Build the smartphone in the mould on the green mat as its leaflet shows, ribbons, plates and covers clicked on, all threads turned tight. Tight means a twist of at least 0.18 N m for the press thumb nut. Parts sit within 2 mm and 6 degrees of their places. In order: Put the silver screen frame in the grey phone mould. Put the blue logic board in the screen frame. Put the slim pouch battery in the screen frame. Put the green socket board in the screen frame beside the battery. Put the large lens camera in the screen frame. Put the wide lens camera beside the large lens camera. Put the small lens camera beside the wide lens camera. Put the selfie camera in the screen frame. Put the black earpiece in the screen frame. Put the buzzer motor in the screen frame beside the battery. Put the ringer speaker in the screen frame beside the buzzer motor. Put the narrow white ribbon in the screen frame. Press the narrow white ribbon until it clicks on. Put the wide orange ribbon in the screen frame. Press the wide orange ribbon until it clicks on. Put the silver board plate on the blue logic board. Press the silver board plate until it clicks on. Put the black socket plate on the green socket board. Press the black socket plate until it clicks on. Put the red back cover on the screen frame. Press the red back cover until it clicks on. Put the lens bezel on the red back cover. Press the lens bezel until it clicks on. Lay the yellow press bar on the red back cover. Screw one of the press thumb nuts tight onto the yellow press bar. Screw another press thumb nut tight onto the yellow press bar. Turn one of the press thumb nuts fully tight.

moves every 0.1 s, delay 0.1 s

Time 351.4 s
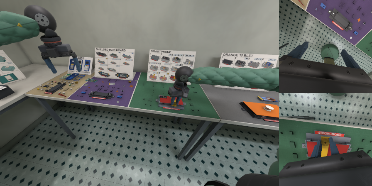C538 R561611366500600500400500502025e676543315 L405554368500600500598500518110e322526278

R500499499500555500500
R500499499500554500500e498498504
R500499499500554500500
R500499499500555500500
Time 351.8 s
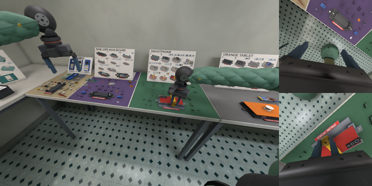C538 R561611366500600500433500574025e676543315 L405554368500600500598500518110e322526278

R500499499500553501500e498499503
R500499499500544501500
R500499499500533500500
R500499499500519500500
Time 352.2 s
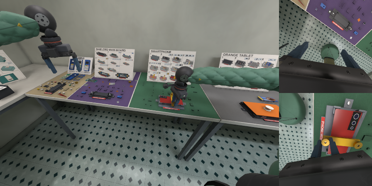C538 R561612366500600500488500599025e676543314 L405554368500600500598500518110e322526278

hold
hold
R500499499500500500510
R500499499500500500508
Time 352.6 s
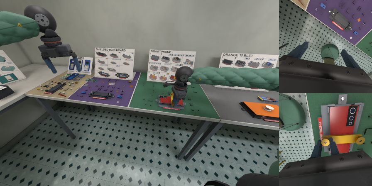C538 R561612366499600500499500600025e676543314 L405554368500600500598500518110e322526278

hold
hold
R499498499500498500500
R499498499500489500500
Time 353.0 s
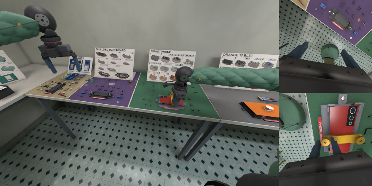C538 R561612366499600500498500600033e676543314 L405554368500600500598500518110e322526278

R500498499500477499500
R500499499500463499500e496498506
R500499499500452500500
R500498499500448500500e499500503
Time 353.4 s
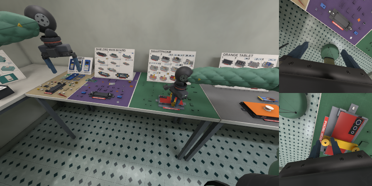C538 R561612366500600500450500586033e676543315 L405554368500600500598500518110e322526278

R500499499500446500500
R499499499500446500500e497499505
R500499499500445500500
R500498499501445500500e498499503
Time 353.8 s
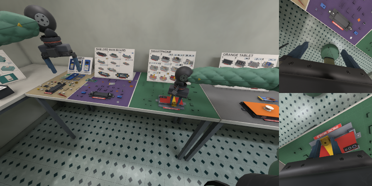C538 R561612366500600500406500533033e676543315 L405554368500600500598500518110e322526278

R500498499501445500500
R500498499500446500500
R500499499500446500500e496499505
R500499499500445500500
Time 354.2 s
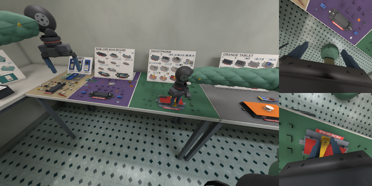C538 R561612366500600500417500445033e676543315 L405554368500600500598500518110e322526278

R499498499500446500500
R500499498500446500500e497500504
R500498499500447500500
R500498499500446500500
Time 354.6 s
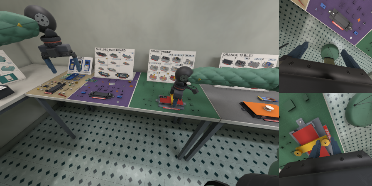C538 R561611366500600500482500402033e676543315 L405554368500600500598500518110e322526278

R499499499500445500500e497499505
R500499499500445500500
R500498499500446500500
R500499499500446500500e498500504
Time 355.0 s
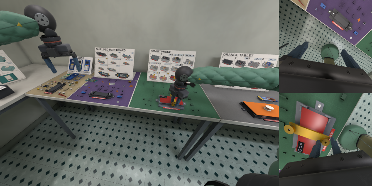C538 R561611366500600500552500414033e676543315 L405554368500600500598500518110e322526278

R500499499501447500500
R499498499501446500500
R500499499500446500500e496500505
R500498499500446500500
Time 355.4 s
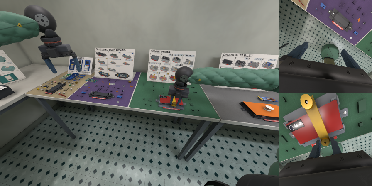C538 R561612366500600500597500478033e676544315 L405554368500600500598500518110e322526278

R500498499500454500500
R499499499500465500500e497499505
R499499499500480500500
R500498499500492499489
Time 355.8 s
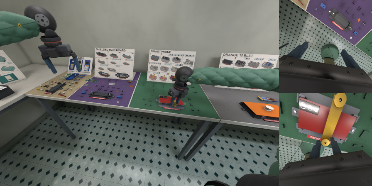C538 R561612366499600500593501538033e676544315 L405554368500600500598500518110e322526278

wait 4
R500499499500500500497
R500499499500500500497
R500499499500500500497
R500499499500500500497
R500499499500500500497
R500499499500500500497
R500499499500505500497
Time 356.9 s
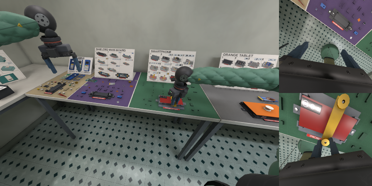C538 R561612366500600500591500541025e676544315 L405554368500600500598500518110e322526278

R500499499500516500497
R500499499500528500500
R500499499501542500500e497499504
R500499499501551500500
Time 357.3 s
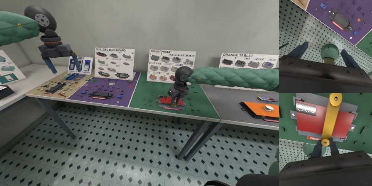C538 R561612366500600500599500511025e676544315 L405554368500600500598500518110e322526278

R500499499500553500500e498500504
R500499499500554501497
R500499499500555500497e496498505
R500499499500554500500
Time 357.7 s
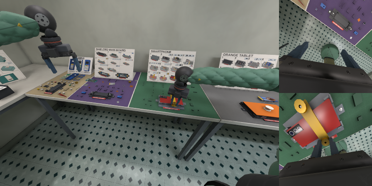C538 R561612366500600500577500436025e676544315 L405554368500600500598500518110e322526278

R500499499500553500500
R500499499500554500500e498499504
R500499499500554500500
R500499499500555500500e496498505
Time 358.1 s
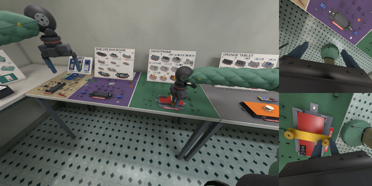C538 R561612366500600500507500400025e676543315 L405554368500600500598500518110e322526278

R500499499500555500500
R500499499500555500500
R500499499500555500500e496499505
R500499499500554500500
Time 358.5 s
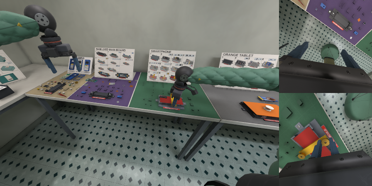C538 R561611366500600500432500427025e676543315 L405554368500600500598500518110e322526278

R500499499500553500500
R500499499500555500500e496498505
R500499499500554500500
R500499499500554500500
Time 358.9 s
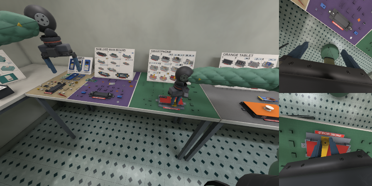C538 R561611366500600500401500489025e676543315 L405554368500600500598500518110e322526278

R500499499500554500500e496498505
R500499499500554500500
R500499499500555500500
R500499499500555500500
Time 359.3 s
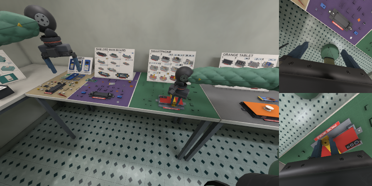C538 R561612366500600500430500572025e676543315 L405554368500600500598500518110e322526278

R500499499500551500500e498498504
R500499499500541500500
R500499499500530500500
R500499499500515500500
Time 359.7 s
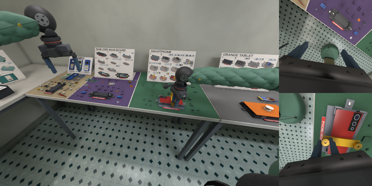C538 R561612366500600500491500600025e676543315 L405554368500600500598500518110e322526278

hold
hold
hold
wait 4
R500499499500500500508
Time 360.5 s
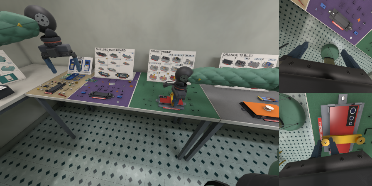C538 R561612366500600500499500600025e676543315 L405554368500600500598500518110e322526278

hold
hold
hold
R500498499500496500500
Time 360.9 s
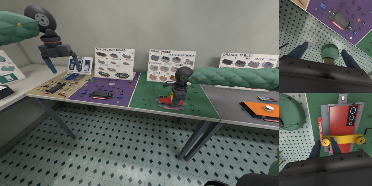C538 R561612366500600500499500600033e676543315 L405554368500600500598500518110e322526278

R500498499500486500500
R500499499500473500500e496498505
R500499499500459500500
R499498499500450500500
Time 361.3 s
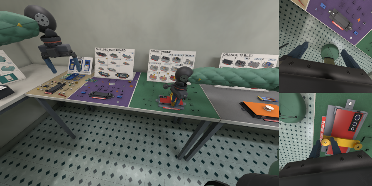C538 R561612366500600500461500592033e676543315 L405554368500600500598500518110e322526278

R500498499500447500500e498501504
R500499499501446500500
R500499499501446500500e497498504
R500499498500445500500
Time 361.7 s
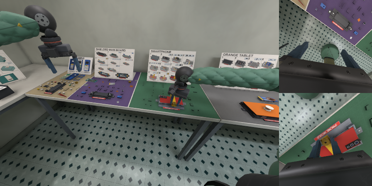C538 R561612366500600500407500537033e676543314 L405554368500600500598500518110e322526278

R499498499500445500500
R499499499500445500500e497500505
R500499499501446500500
R500498499501446500500
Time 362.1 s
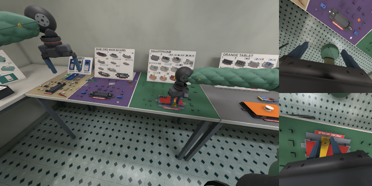C538 R561612366500600500406500467033e676543315 L405554368500600500598500518110e322526278

R500498499500446500500e498500504
R500498499500446500500
R500498499500446500500e496499505
R500499499500446500500
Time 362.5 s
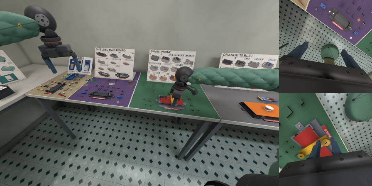C538 R561612366500600500468500405033e676544314 L405554368500600500598500518110e322526278

R499499499501445500500e496499505
R500499499501445500500
R500498499500446500500
R500499499500445499500e496499506
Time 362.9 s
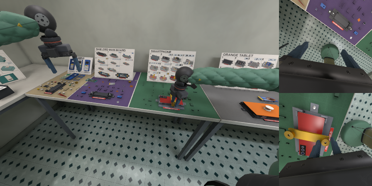C538 R561612366500600500547500412033e676544314 L405554368500600500598500518110e322526278

R500499499500445500500
R500498499500446500500
R500499499500446500500e496499505
R499498499500446500500
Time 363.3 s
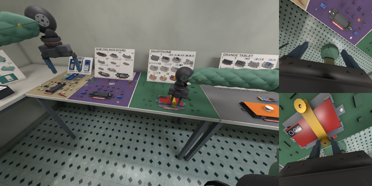C538 R561612366500600500593500464033e676544314 L405555368500600500598500518110e322526278

R499498499500447500500
R500499499500458500500e496499505
R500499499501470500500
R500498499501484500500
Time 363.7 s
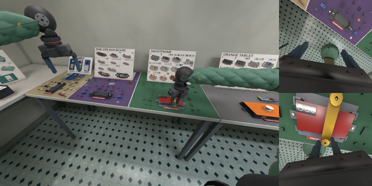C538 R561612366500600500593500536033e676543314 L405554368500600500598500518110e322526278

R500499499500495500489
hold
hold
hold
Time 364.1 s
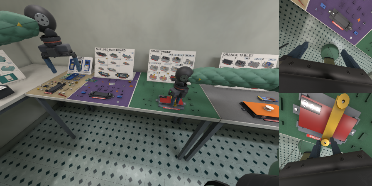C538 R561612366500600500591500541025e676544315 L405554368500600500598500518110e322526278

hold
hold
R500498499500512500500
R500498499500525500500
R500498499500539500500
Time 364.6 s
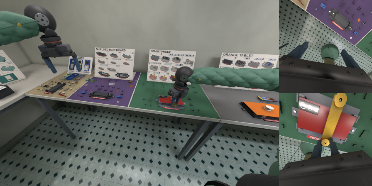C538 R561612366500600500597500523025e676544314 L405554368500600500598500518110e322526278

R500498499500549500500e496497505
R500498499500555500500
R500498499500555500500
R500498499500555500500e498500504
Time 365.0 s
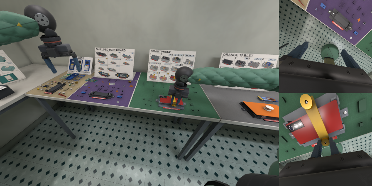C538 R561612366500600500586500448025e676544315 L405554368500600500598500518110e322526278

R500498499500555500500
R500498499500555500500e498499504
R501498499500554500500
R501498499500556500500e497498504
